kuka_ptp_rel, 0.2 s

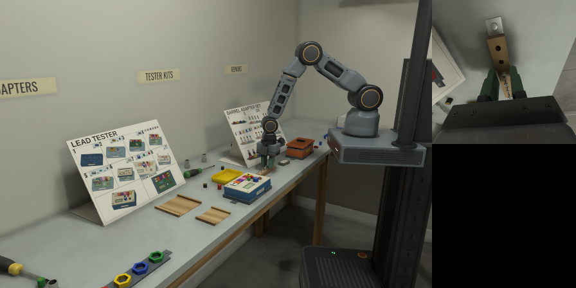R joints -8 48 112 0 20 -55, 463 56 39, 0 0 -100, -89 45 0, 24. Torso joints 584. Base. Camera 479 1469 540, 15 -95 -28, -99 -16 -1

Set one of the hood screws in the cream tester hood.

GRIP(0.0)
